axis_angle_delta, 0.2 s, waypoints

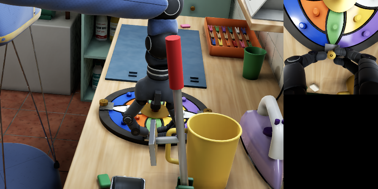R 747 -548 863, -1 0 -100, 98 18 -1, 18, tips 0 -22 157, 15 19 159, -15 19 159. Base. Camera 869 -1579 1522, -14 88 -46, 98 19 7

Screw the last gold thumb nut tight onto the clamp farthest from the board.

position: 0.0 0.0 0.0; rotation: 0.00 0.00 1.00 24.2; gripper: 1.7; thumb: 0.0 0.1 0.0; index: 0.0 -0.1 0.0; middle: 0.0 0.0 0.0
base: 0.0 0.0 0.0
